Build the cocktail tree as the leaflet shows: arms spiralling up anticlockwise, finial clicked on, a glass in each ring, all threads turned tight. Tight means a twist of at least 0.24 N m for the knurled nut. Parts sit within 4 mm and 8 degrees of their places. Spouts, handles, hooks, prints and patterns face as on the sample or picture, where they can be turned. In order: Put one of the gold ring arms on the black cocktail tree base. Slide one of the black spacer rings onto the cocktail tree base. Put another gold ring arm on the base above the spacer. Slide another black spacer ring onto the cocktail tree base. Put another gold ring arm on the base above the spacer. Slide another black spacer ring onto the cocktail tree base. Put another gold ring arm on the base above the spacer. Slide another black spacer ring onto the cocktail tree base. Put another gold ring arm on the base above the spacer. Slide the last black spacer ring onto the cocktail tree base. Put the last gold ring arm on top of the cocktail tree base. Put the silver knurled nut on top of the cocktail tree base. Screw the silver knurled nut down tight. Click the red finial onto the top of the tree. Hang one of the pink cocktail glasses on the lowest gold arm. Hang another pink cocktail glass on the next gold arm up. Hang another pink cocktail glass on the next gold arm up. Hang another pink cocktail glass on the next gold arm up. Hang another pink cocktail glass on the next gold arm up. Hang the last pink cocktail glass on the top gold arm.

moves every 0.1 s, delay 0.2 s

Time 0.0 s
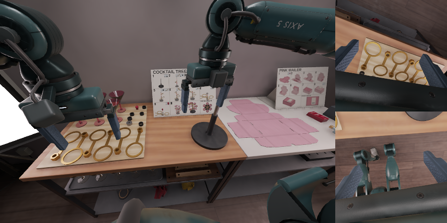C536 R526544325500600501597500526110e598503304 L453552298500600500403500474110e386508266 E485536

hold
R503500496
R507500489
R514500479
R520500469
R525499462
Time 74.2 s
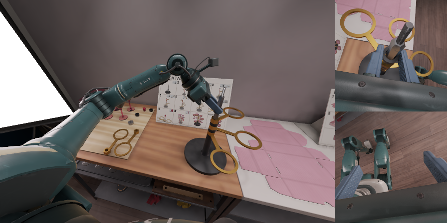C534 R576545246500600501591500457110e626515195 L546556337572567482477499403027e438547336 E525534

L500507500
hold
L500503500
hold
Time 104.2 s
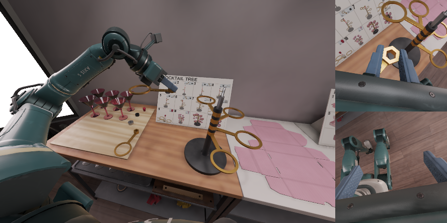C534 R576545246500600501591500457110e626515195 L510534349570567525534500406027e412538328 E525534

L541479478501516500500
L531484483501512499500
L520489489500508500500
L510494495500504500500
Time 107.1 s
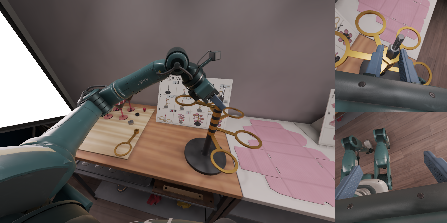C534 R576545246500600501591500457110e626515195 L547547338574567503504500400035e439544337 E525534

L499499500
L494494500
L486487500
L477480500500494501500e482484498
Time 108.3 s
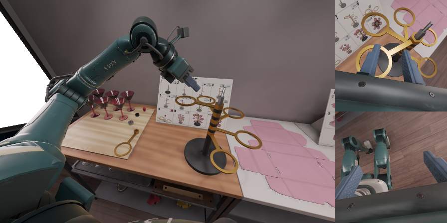C534 R576545246500600501591500457110e626515195 L519533351565570531543500410038e418534331 E525534

L466503536500481501500
L466507536499481501500
L466510536499482501500
L467514535500482501500
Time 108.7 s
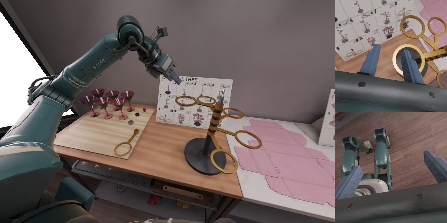C534 R576545246500600501591500457110e626515195 L503534366553571547567500425038e411535327 E525534

L467517535500481500500
L468521533500481500500
L468524532500482500500
L469526531501482500500e491504494
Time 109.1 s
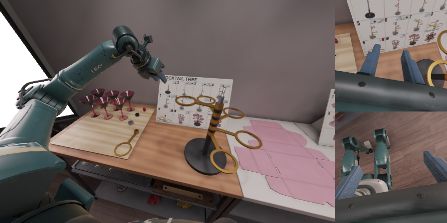C534 R576545246500600501591500457110e626515195 L487542384535572561587500450038e406538324 E525534

L470529529501482500500
L471532528501481500500
L472534527500481500500
L473535526501482500500
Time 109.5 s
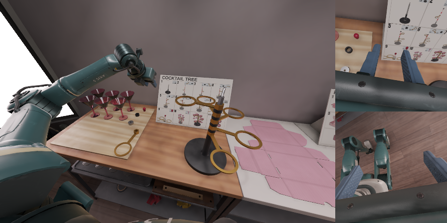C534 R576545246500600501591500457110e626515195 L475553396519571568596500473038e404541322 E525534

L474537524501482500500
L474538522501482500500
L473540520501482500500
L473542518502482500500
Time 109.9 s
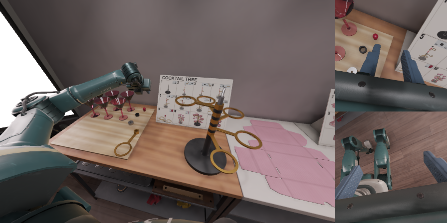C534 R576545246500600501591500457110e626515195 L463569407499570571600500501038e405545323 E525534

L475543515502482500500
L477544511502482501500
L479542507501483501500e512513505
L484533503501487500500e509509504
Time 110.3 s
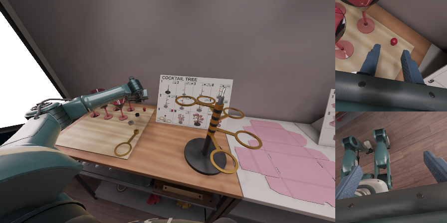C534 R576545246500600501591500457110e626515195 L450590415477568570595500532038e409552324 E525534

L490521501501492500500
L495511500501496500500
hold
L500500500
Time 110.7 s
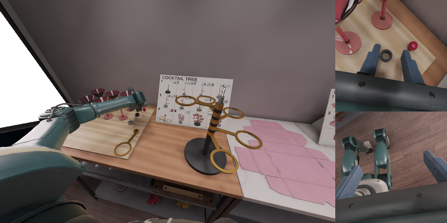C534 R576545246500600501591500457110e626515195 L445600416467567567590500544038e411555325 E525534

hold
L500502500
L499509502
L498518504
L497524506
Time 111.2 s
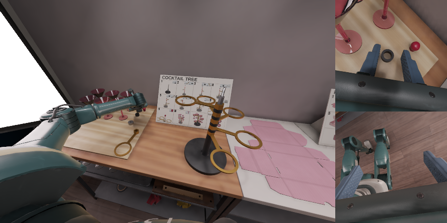C534 R576545246500600501591500457110e626515195 L445602416467567567589499545038e412556325 E525534

L497525506
L498521505
L498515503500500501462
L499508501
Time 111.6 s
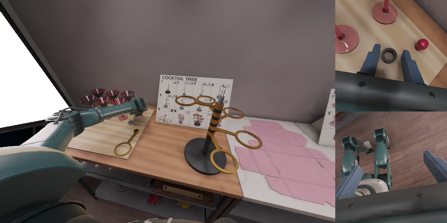C534 R576545246500600501591500457110e626515195 L443612418467567567589500545038e415560326 E525534

hold
hold
hold
hold
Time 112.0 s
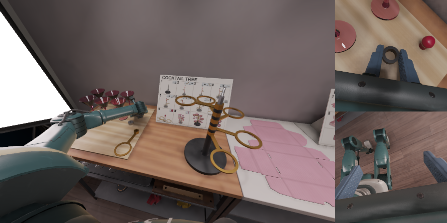C534 R576545246500600501591500457110e625515195 L443615419467566567589500545027e415560326 E525534

L500491501
L501480500499501499500
L506468497500507499500
L512460492500514500500
L520457485500517500500
